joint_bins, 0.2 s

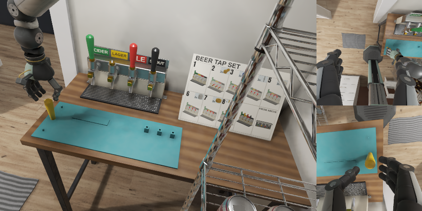R joints 92 17 -126 104 -56 -6 85, 439 -93 124, -1 -2 -100, 1 100 -2, 46, tips 0 -33 145, 23 31 146, 0 31 146, -23 31 146. L joints 143 19 -128 93 -72 48 -115, 537 145 543, 0 0 -100, 0 -100 0, 126, tips 0 76 145, 23 -74 147, 0 -74 147, -23 -74 147. Torso joints 898. Base. Camera -111 -552 671, 75 5 -66, 17 -98 12

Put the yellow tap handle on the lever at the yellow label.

116 130 130 121 131 121 120 94 128 128 128 128 128 128 128 128 128 128 128 128 128 128 128 128 128 128 128 255 128 128 128 128 128 128 128 128 128 128 128 128 128 128 128 128
